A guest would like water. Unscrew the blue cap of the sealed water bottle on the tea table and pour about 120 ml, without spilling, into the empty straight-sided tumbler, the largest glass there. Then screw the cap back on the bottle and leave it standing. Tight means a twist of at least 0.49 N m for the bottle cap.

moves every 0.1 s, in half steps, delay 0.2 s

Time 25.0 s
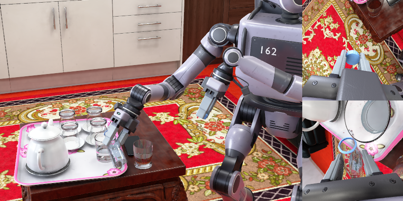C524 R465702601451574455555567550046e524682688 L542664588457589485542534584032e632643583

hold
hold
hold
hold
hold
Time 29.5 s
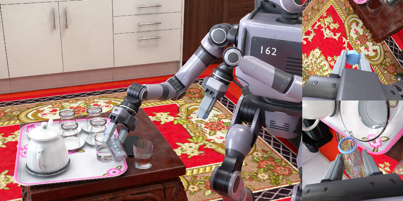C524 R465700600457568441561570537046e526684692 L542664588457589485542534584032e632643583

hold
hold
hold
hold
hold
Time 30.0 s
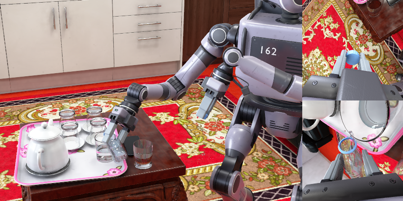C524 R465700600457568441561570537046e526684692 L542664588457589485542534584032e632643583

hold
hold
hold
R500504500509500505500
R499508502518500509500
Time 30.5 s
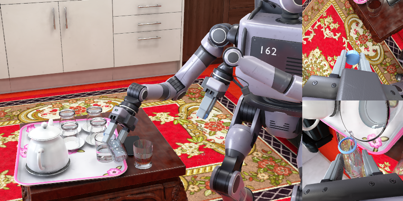C524 R465700600457568441561570537046e526684692 L542664588457589485542534584032e632643583

R499508502524500511500
R499504504524500511500
R499492504521500508500
R499478504517500507500
R499460502517500507500
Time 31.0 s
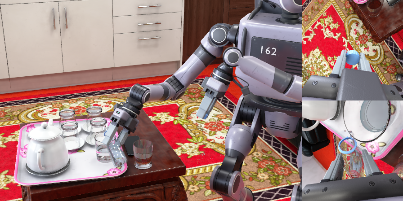C524 R465702601451574454556567549046e524681688 L542664588457589485542534584032e632643583

R499450502516500509500
R499460502512498507500
R501478502509498506500
R507486498508494508500
R516486494511490513500
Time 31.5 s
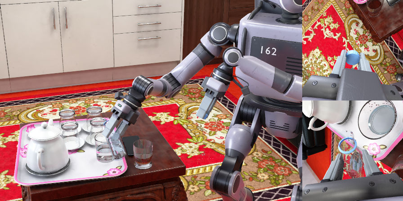C524 R465692602446576464551563558046e519677684 L542664588457589485542534584032e632643583

R523488492511486520500
R530490489512482524500
R534494488512480526500
R535496486512478526500
R535498485510478525500
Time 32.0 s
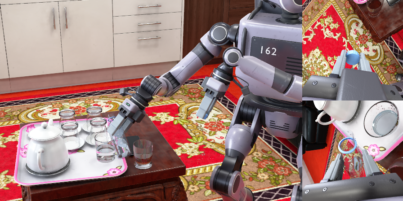C524 R471689600438570465533564570046e519677686 L542664588457589485542534584032e632642583

R537498485510478525500
R537496487512478526500e508506510
R537496485512478526500e506504508
R539496486510478525500
R537496485510478525500
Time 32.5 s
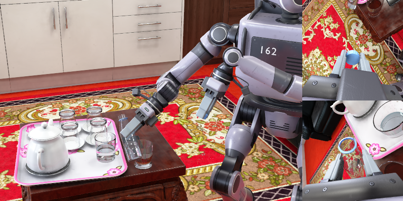C524 R480689596430558459502560580046e520678689 L542664588457589485542534584032e632642583

R537496485512478526500
R540496484511478528500
R540496484509478527500
R539498486510478525500
R539496486512478526500
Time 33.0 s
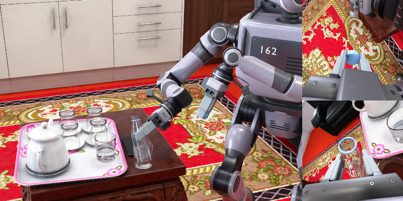C524 R491688592426544449472548583046e520678690 L542664588457589485542534584032e632642583

R540496484512478526500
R540496484510478525500
R540496484510478525500
R540498484512478526500
R540498484512478526500
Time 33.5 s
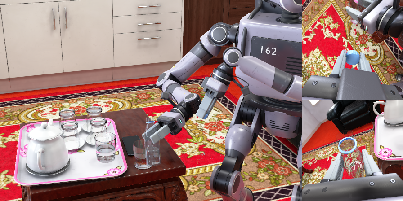C524 R502687588428532438446530579046e520677691 L542664588457589485542534584032e632642583

R541498484512478526500
R541496484512478526500
R541498484510478525500
R541498484510478525500
R543498485512478526500
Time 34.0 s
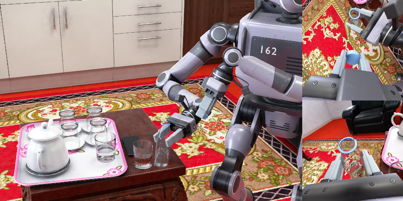C524 R513687584435522428427506568046e519677690 L542664588457589485542534584032e632642583

R543498485512478526500
R543498485510478525500
R541498484510478525500
R537500487510480523500
R532500490509484521500
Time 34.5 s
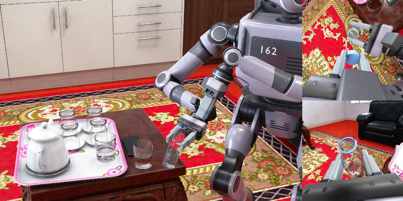C524 R524687580446515418416481552046e518676688 L542664588457589485542534584032e632642583

R525500492507488514500
R516498494504492509500
hold
hold
hold
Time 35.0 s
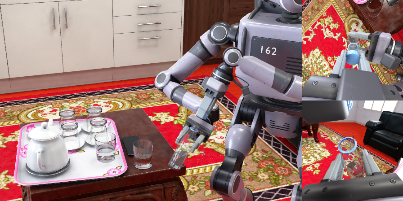C524 R531687578453513413415466540046e518676687 L542664588457589485542534584032e632642583

hold
hold
R500500500
hold
hold
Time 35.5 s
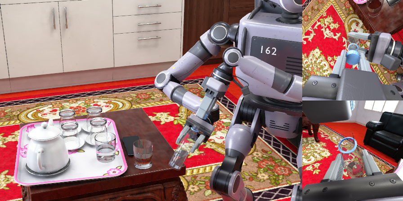C524 R531687578453513413415466540046e518676687 L542664588457589485542534584032e632642583

hold
hold
hold
hold
hold
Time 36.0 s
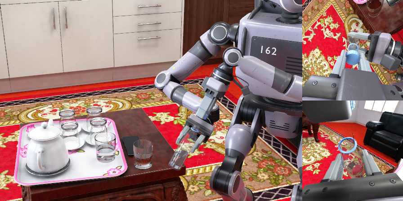C524 R531687578453513413415466540046e518676687 L542664588457589485542534584032e632642583

hold
hold
L498506501
L494512500
L490520497
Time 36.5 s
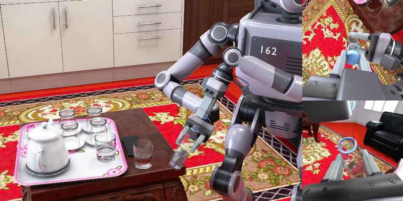C524 R531687578453513413415466540046e518676687 L542664588457589485542534584032e632643583

L488526497
L488528497
L491524495
L491520495
L492516498e501496498
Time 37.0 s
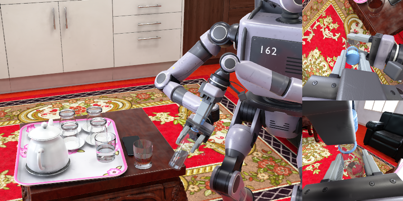C524 R531687578453513413415466540046e518676687 L539670587457589485542534584032e631644584

L494512498e502490494
L497506497e502490494
Le503494497
L500502500
hold
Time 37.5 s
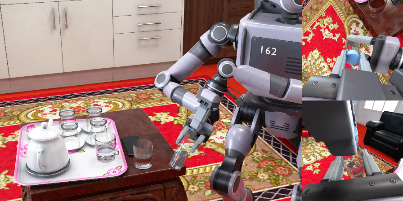C524 R531687578453514413415466540046e518676687 L538673587457589485542534584032e631643584

hold
hold
hold
hold
hold
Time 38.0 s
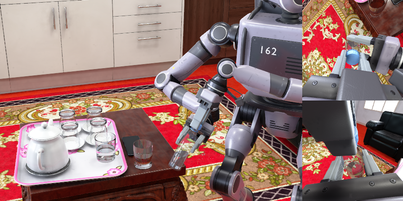C524 R531687578453514413415466540046e518676687 L538673587457589485542534584032e631643584

R502498501499496502500 L500502500493518496500
R502498501501494502500 L500502500481542493500
R502498499503490503500 L501502498468566487500
R502498499503488503500 L499502498461584483500
R502498501503488503500 L498502499455592482500
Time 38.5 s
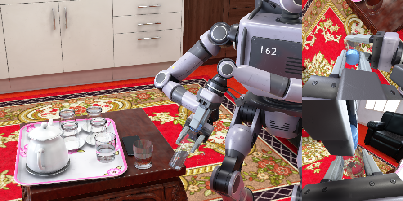C524 R531687578456514412414465537046e516674688 L538673587457589485559540570032e632641582

R502498501505488503500 L500500500455594482500
R502496501505488503500 L501500498455594482500
R502498501505488503500 L499502498455594482500
R502498501503488503500 L501502498453594481500
R502498501503488503500 L501502498453594481500
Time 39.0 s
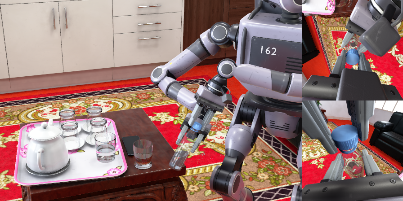C524 R531687577465519408411462526046e512670690 L538673587457589486590541484032e632635580

R502498501505488503500 L501502498453594481500
R502498501505488503500 L501500498455594482500
R502500501505488503500 L501500498455594482500
R501500502505488503500 L498502499453594483500
R501500502505488503500 L498502499453594483500
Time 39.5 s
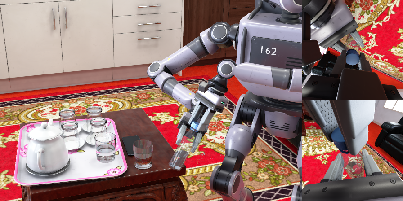C524 R532687577475523406410459514046e509665691 L538673587457589486543507410032e633630579

R502498501506488502500 L501500498453594481500
R502500501506488502500 L501500498453594481500
R502500501505488503500 L499500498453594483500
R501500502506488502500 L498500499453594483500
R502500501506488502500 L501500498453594483500
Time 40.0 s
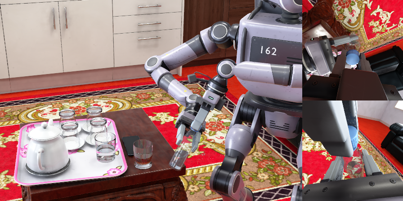C524 R532687577485527405410457502046e506660692 L538674587457589486458467415032e633626579

R502500501506488502500 L500500500453594483500
R502500501506488502500 L501500498455594484500
R499500502506488502500 L498500499453594483500
R500500500506488502500 L498498499453594483500
R502500501506488500500 L500500500453594483500
